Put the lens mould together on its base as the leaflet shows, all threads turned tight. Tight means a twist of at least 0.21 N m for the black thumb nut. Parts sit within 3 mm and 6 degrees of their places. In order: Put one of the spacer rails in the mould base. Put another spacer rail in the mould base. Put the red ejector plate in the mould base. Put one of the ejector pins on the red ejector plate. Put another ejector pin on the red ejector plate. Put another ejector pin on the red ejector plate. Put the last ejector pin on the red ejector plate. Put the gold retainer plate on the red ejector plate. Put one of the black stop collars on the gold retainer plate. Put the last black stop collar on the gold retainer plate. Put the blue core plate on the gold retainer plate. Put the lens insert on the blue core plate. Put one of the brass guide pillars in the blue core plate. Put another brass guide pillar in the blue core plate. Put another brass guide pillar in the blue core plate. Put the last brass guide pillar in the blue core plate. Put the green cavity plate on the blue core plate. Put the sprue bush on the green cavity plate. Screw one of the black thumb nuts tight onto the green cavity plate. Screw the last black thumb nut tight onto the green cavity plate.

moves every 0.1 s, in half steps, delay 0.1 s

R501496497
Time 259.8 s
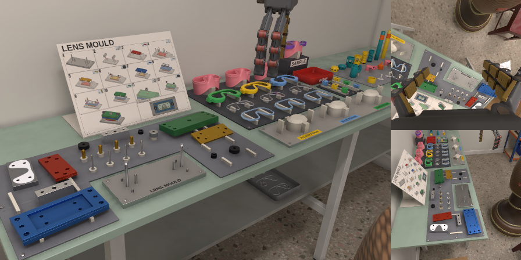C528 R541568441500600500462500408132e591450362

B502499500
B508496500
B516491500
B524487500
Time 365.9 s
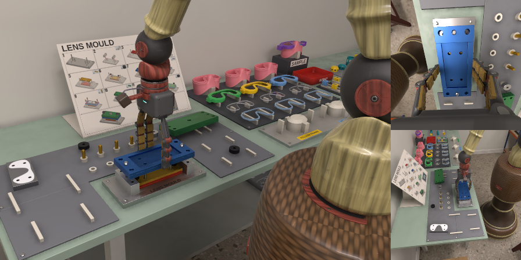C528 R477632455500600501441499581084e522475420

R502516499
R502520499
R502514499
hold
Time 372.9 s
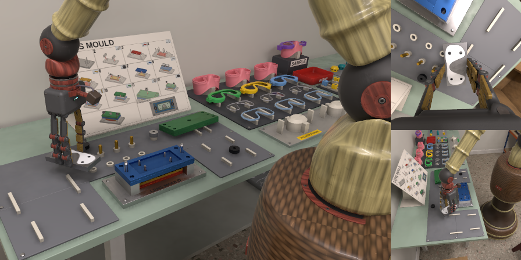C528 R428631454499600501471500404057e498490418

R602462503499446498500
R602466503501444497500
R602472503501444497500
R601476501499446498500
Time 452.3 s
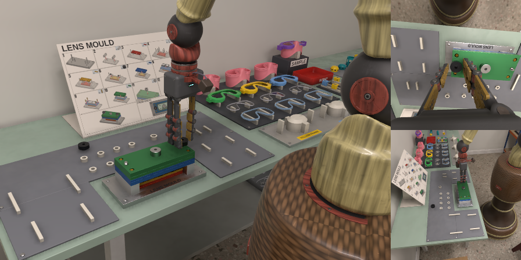C528 R494625467500600500435500424039e534470423

R502498499500392500500
R502498499500392500500
R501498497500390500500
R501496497500390500500
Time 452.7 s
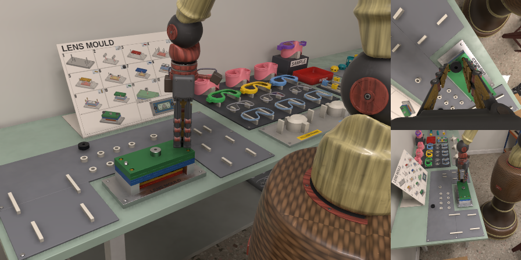C528 R494625467500600500511500401039e534470423

R501496497500392500500
R502496499500392500500
R502498499500392500500
R502498499498392501500
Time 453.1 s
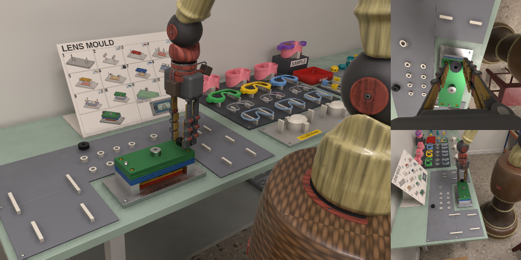C528 R494625467500600500580500440039e534470423

R501496497498390501500
R501496497501390502500
R501496497501392502500
R501496497500416500500
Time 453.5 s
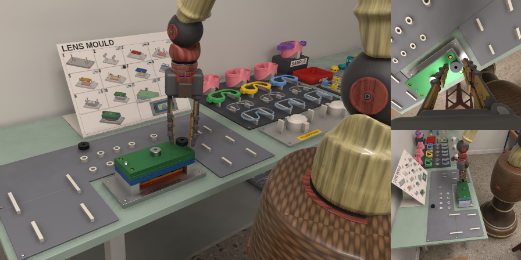C528 R494625467499600500598500519039e534470423

R502496499500460500500
R502498499500490500500
hold
R501498497500500500477
hold
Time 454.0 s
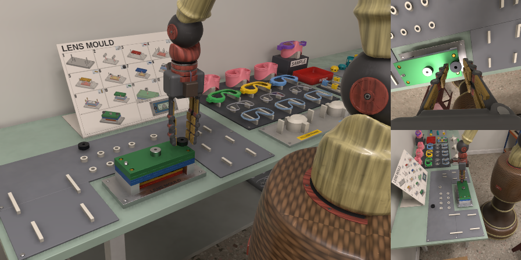C528 R494625467500600500589500545039e534470423

hold
hold
R502496499
hold
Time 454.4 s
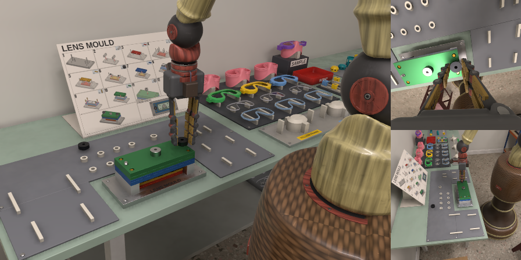C528 R494625467500600500589500545031e534470423

hold
hold
R502496499500526500500
R502496499500568500500
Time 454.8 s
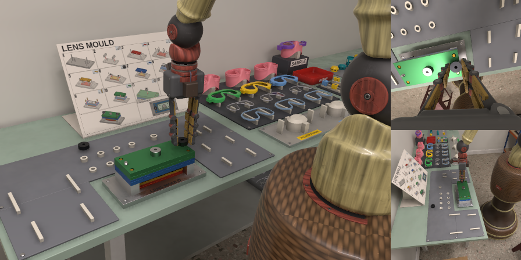C528 R494625467500600500590500543030e534470423

R502496499502598499500
R502496499502608499500
R502496499500610500500
R502496499500608500500
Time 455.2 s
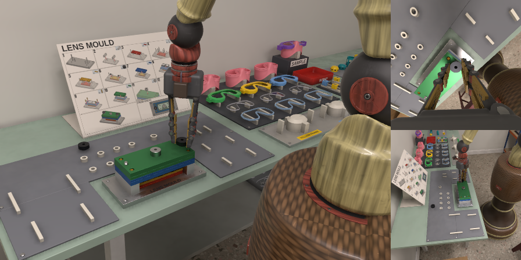C528 R494625467500600500596500472030e534470423

R502496499500608500500
R502496499500608500500
R502496499500610500500
R502496499500610500500
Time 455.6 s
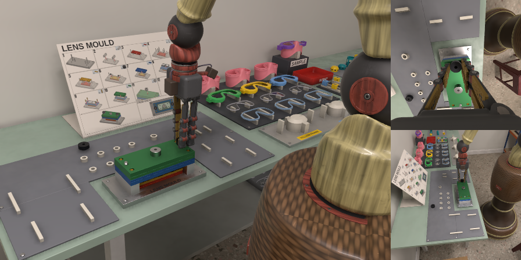C528 R494625467499600500536500407030e534470423

R502496499500608500500
R502496499500608500500
R502496499500610500500
R502496499499610498500
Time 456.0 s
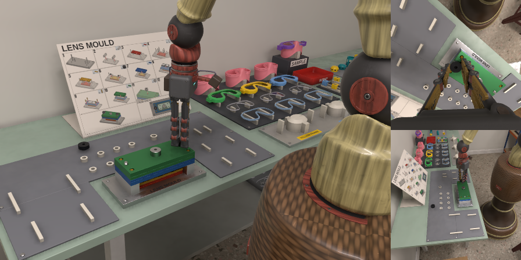C528 R494625467499600500466500406030e534470423

R502496499499608498500
R502496499500608500500
R502496499500610500500
R502496499500610500500
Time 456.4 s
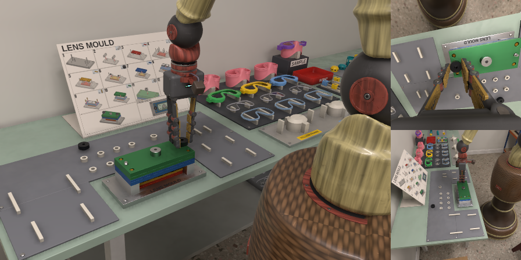C528 R494626467500600500408500461030e534470423

R502496499502608499500
R501496497502608499500
R501496497500608500500
R501496497500608500500
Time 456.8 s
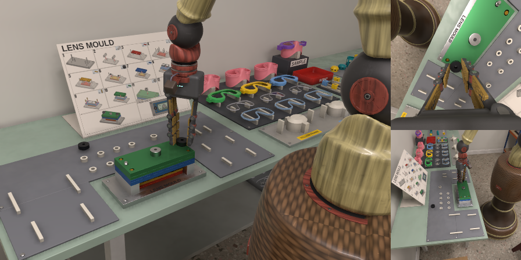C528 R494626467500600500409500541030e534470423

R501496497500610500500
R501496497500610500500
R501496497500608500500
R501496497500608500500
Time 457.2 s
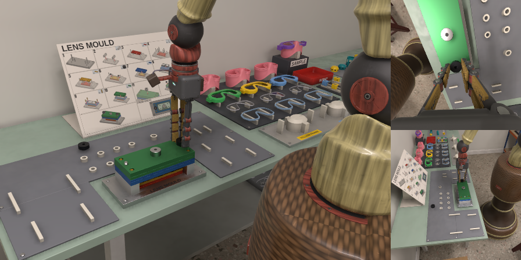C528 R494626467499600500468500595030e534470423

R501496497500610500500
R501496497500610500500
R501496497500584500500
R502496499500540500500
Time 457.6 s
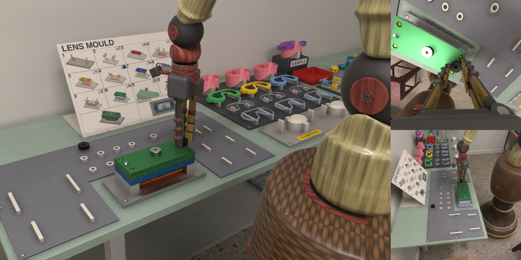C528 R494626467499600500546500589030e534470423

hold
hold
R502496499500500500510
R502496499500500500509
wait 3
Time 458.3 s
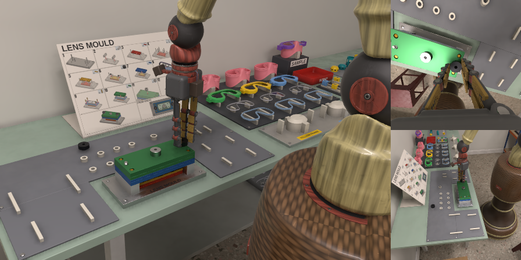C528 R494626467499600500555500584030e534470423

R501496497
R501496497500492500500
R501498497500454500500
R502498499500414500500
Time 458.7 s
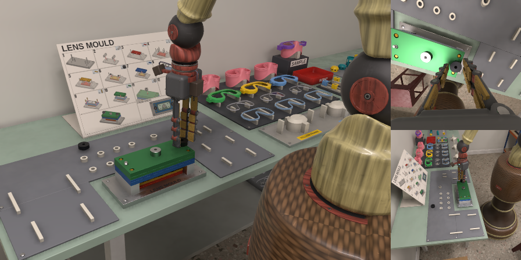C528 R494625467499600500553500585039e534470423

R502498499500396500500
R501496497500392500500
R501496497500390500500
R502496499500390500500
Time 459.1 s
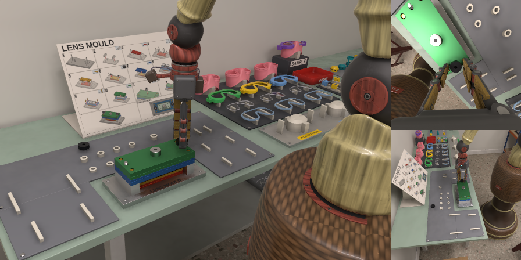C528 R494626467500600500484500599039e534470423

R502498499500392500500
R502498499500392500500
R501496497500392500500
R501496497500392500500
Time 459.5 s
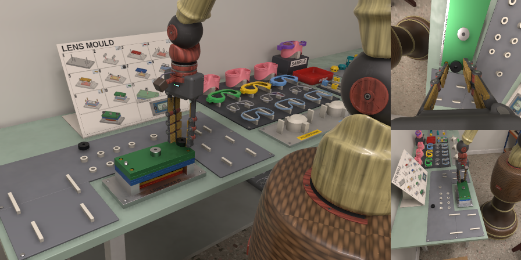C528 R494626467500600500416500555039e534470423

R502496499500392500500
R502496499500390500500
R502498499500390500500
R501498497500392500500
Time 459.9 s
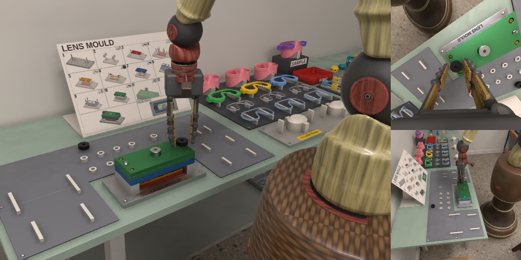C528 R494625467500600500403500476039e534470423

R501496497500392500500
R502496499500392500500
R502496499500392500500
R501498497500390500500
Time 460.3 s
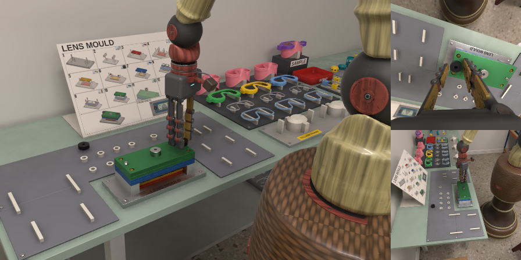C528 R494625467500600500451500413039e534470423

R501498497500390500500
R501498497500392500500
R502496499500392500500
R502496499500392500500
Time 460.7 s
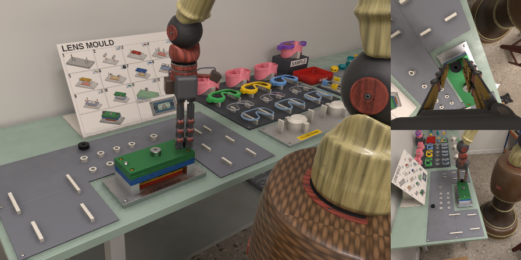C528 R494626467500600500541500409039e534470423

R502496499500392500500
R501496497500392500500
R501498497500390500500
R501498497500390500500
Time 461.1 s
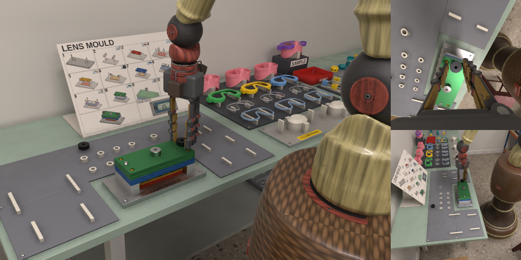C528 R494625467500600500591500458039e534470423

R501496497498392501500
R502496499498400501500
R502496499501436502500
hold
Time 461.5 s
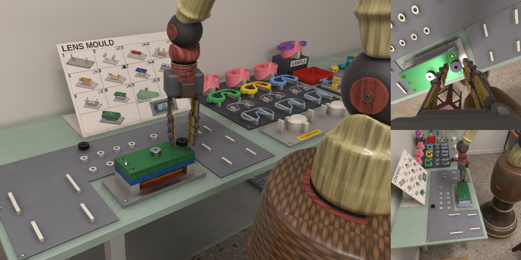C528 R494625467500600500593500536039e534470423

hold
R501498497500500500477
hold
hold
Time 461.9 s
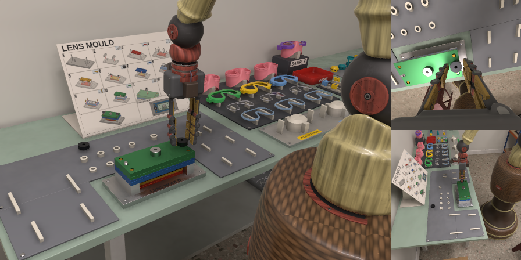C528 R494625467499600500589501545039e534470423

hold
hold
hold
hold
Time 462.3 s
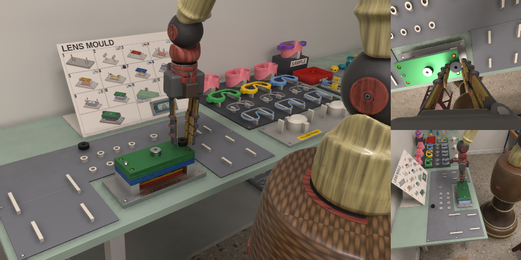C528 R494626467499600500589500545031e534470423

hold
hold
hold
R502496499500508500500
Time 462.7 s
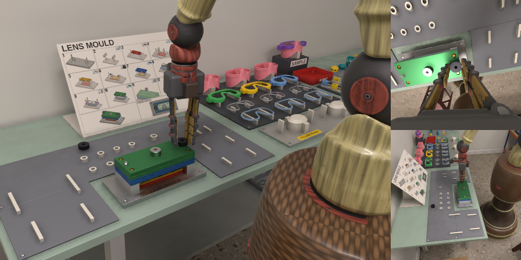C528 R494626467499600500589500545030e534470423

R502496499500546500500
R502496499500586500500
R502496499500606500500
R502496499500608500500
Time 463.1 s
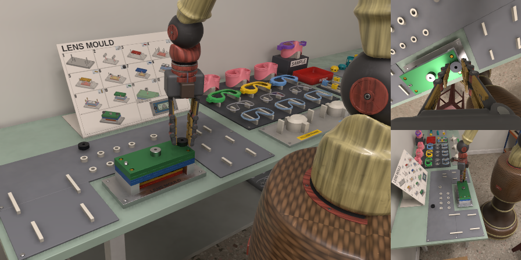C528 R494626467499600500600501503030e534470423

R502496499500608500500
R502496499500610500500
R502496499500610500500
R502496499500608500500
